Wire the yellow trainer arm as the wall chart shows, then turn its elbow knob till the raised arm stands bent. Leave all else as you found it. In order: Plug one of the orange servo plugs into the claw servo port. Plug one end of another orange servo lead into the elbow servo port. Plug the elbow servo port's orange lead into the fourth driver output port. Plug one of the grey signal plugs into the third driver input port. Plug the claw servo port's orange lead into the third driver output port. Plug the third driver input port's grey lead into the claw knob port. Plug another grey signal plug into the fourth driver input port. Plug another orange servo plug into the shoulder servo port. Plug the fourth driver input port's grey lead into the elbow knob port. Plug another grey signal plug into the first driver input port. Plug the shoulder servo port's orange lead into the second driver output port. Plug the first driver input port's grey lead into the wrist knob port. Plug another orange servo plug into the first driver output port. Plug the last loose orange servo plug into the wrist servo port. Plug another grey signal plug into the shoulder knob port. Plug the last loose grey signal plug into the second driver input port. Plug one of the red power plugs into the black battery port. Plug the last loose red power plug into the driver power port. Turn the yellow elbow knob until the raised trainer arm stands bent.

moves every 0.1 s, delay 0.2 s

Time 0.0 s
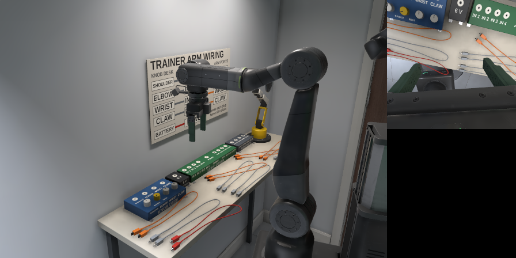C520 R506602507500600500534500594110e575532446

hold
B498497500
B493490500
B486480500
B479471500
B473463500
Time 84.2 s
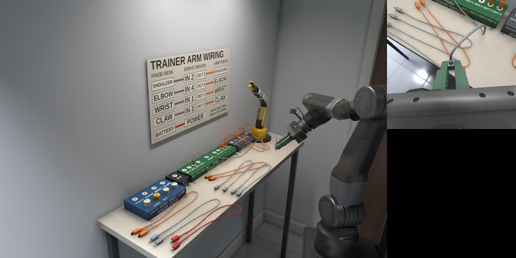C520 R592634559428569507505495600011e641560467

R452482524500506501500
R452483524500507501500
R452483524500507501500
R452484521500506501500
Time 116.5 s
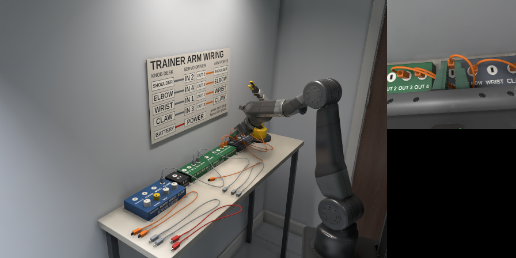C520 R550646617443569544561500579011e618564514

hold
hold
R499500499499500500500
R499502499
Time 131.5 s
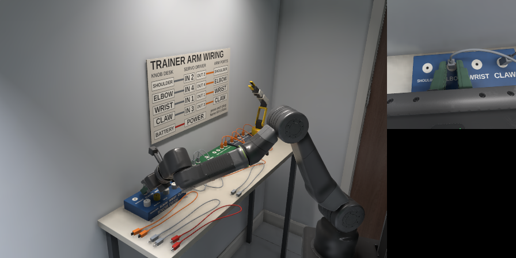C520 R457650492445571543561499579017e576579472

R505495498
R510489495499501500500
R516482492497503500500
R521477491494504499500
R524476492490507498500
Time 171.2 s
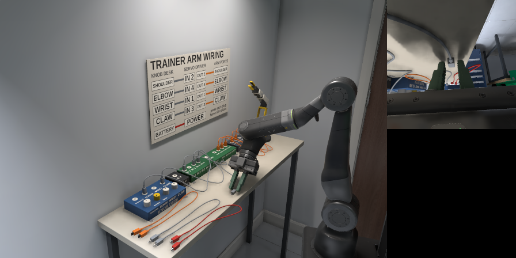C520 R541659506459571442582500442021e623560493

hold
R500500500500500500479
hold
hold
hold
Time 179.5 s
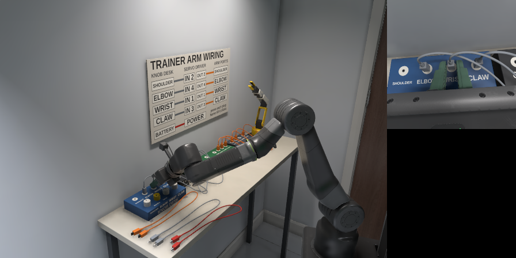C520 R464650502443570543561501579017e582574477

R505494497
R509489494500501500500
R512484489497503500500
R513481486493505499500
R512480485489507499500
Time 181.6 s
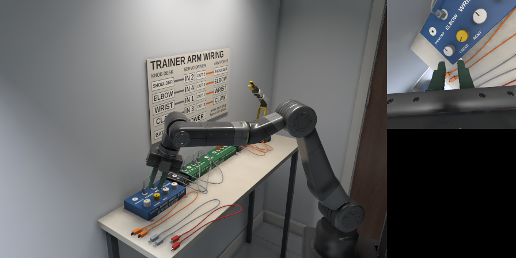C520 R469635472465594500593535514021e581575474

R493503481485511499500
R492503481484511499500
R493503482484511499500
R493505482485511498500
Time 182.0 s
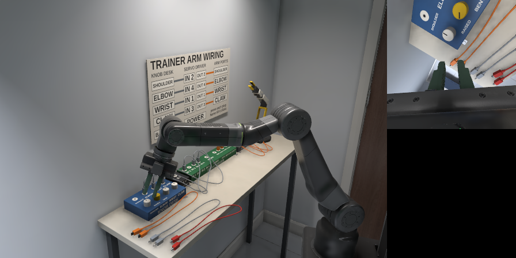C520 R465637462466592482594532486021e578577474

R493506484485511499500
R494510487484511499500
R496513490484510499500
R496516492485510499500
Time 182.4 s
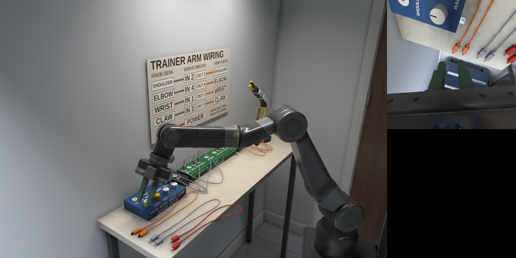C520 R461640454464587467590524464021e576579474

R496517494485511499500
R497517495485511498500
R497515496486510499500
R498512496490507499500
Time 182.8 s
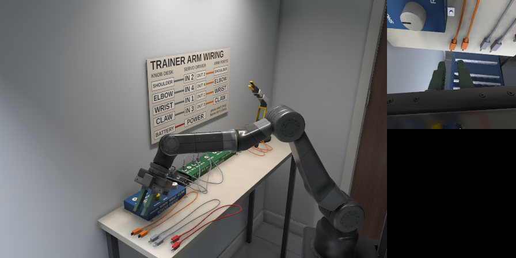C520 R459646451460580455584513448021e574579476

R500507497494504500500
R500502499497502500500
hold
hold
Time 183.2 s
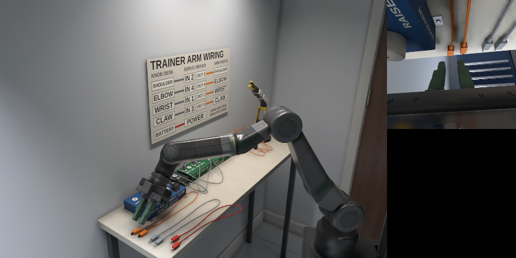C520 R458653449455572447577501436021e573580477

hold
R499503497
R496508494
R492513491500499500500
R491514490
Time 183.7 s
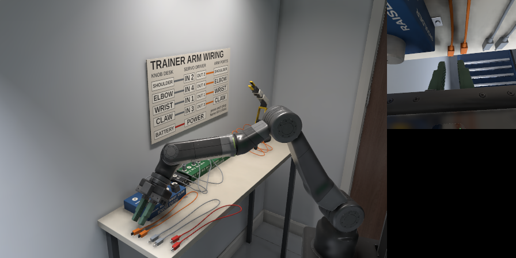C520 R457653448454571447576500435021e573581477

R493511492
R498506496
R506502506
R512501514
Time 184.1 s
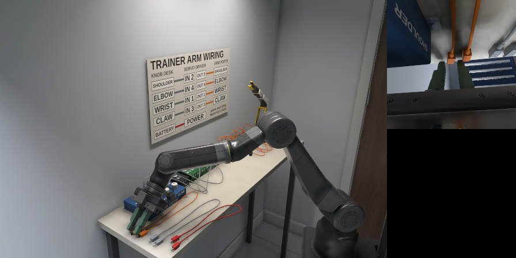C520 R454659444455571446577500436021e568584475

R510501512500500500479
hold
R502502501
hold
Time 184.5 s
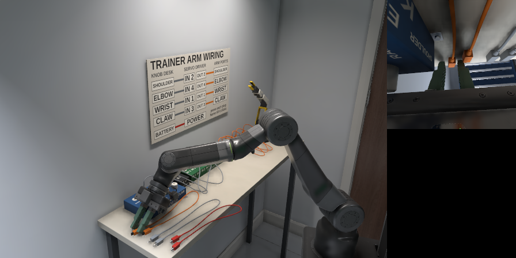C520 R456659447454571446576500436021e570583477

hold
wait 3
R503494503
R506487508
R514479518
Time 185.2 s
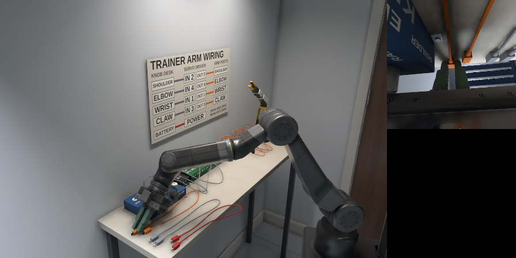C520 R456660448455571446577500436011e570583477

R523477528
R530481536
R534487539
R537492540
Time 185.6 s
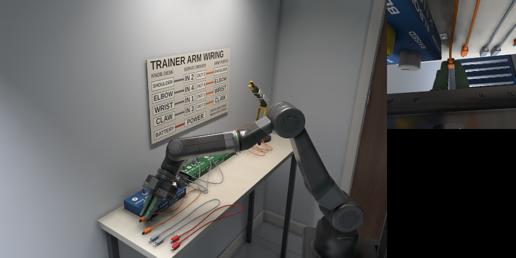C520 R463652457454571446576500436011e576578480

R539496540
R539499540
R539500539
R539499539
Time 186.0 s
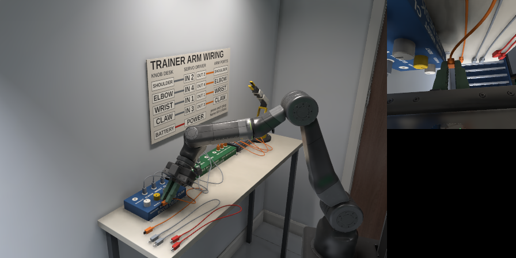C520 R479649474454571446576500436011e589570487

R540499539
R540500539
R539500539
R539500539
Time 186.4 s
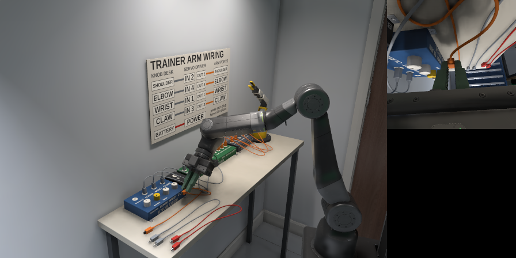C520 R494649489454571446576500436011e600566493

R539499540
R539499540
R539500539
R539500539
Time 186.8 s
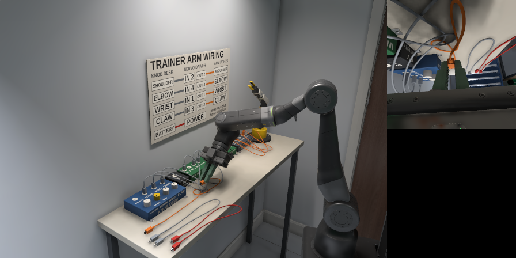C520 R513649509454571446576500436011e610563496

R539500539
R539500539
R539500539
R539500540
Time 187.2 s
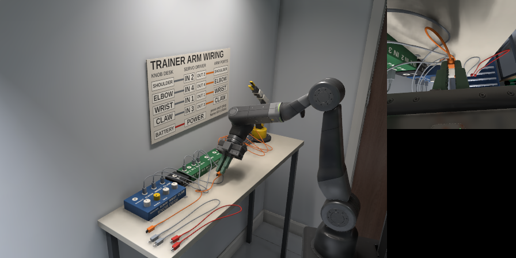C520 R530649526454571446576500436011e616562500

R538500540
R538500540
R538500539
R535500536503498500500
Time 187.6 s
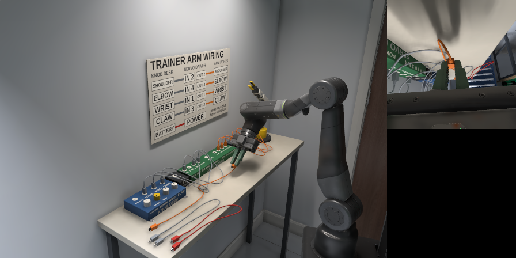C520 R547649543454571446576500436011e619562505

R530500532506496500500
R523499526510493500500
R517498520513490501500
R513498517515489502500
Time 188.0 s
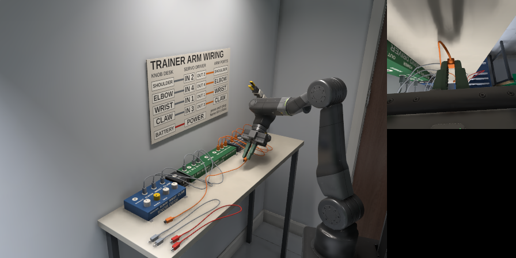C520 R562649558456573448579504439011e620563511

R513498517516489501500
R513498517516489501500
R513498516515489502500
R513498516515489502500
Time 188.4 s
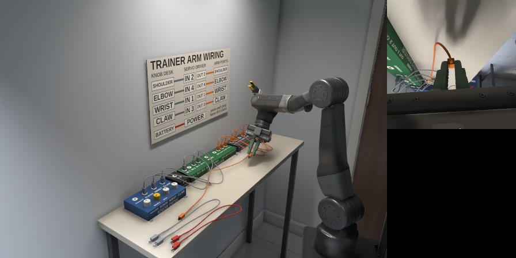C520 R567648566461582457587516453011e622563511

R513498516516489501500
R513498517516489501500
R512497516515490501500
R507496512515490502500
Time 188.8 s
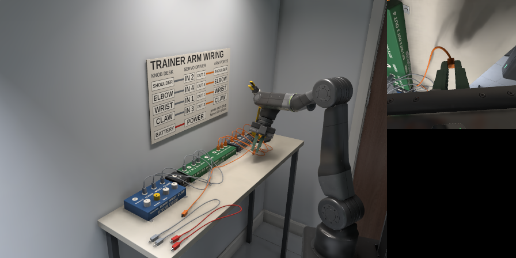C520 R573648574466590473593529476011e624562508

R500493508516489502500
R492490503516489501500
R486489498515489501500
R483488496515489502500
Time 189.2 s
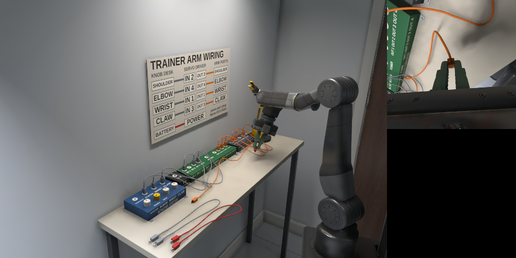C520 R575645579466593489594534499011e626561504

R482488496516489502500
R482488496516489502500
R482488496515489502500
R482491497515489502500
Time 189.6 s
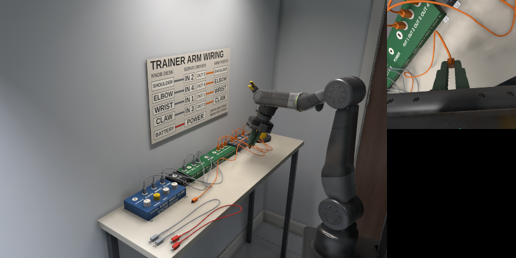C520 R568641578465594505591533523011e629560496

R481495497515489502500
R480498497515489502500
R479500497516489502500
R479501497516489502500
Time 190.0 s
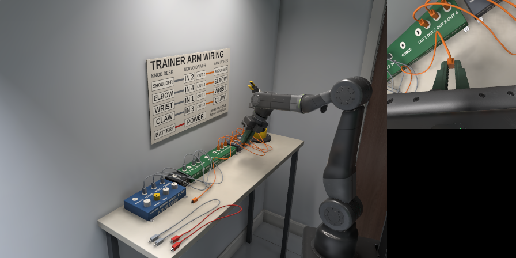C520 R561637577461590518586529543011e631559491

R479501497515489502500
R479502498515489502500
R479502498515489502500
R479502498515489502500
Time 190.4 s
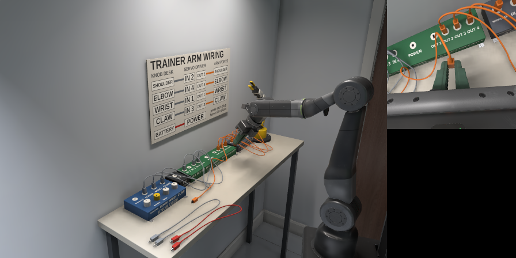C520 R550638576454582532575517564011e632559489

R478503499514490502500
R477508503511492502500
R476513509507495501500
R477515514504498500500
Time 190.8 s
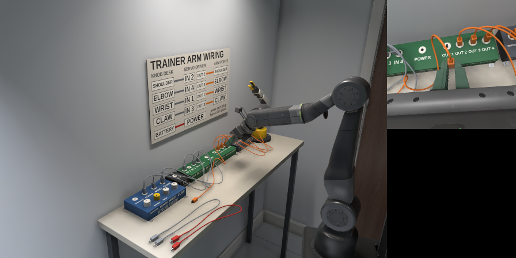C520 R540639576446573541564503577011e631559489

R478514516
R483509513500500501500
R489504509
R495500504
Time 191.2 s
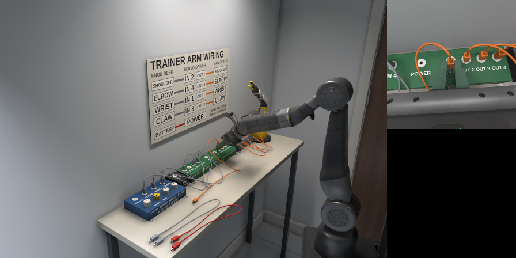C520 R531645581445571543561499579011e621561496

hold
R501499499
hold
hold
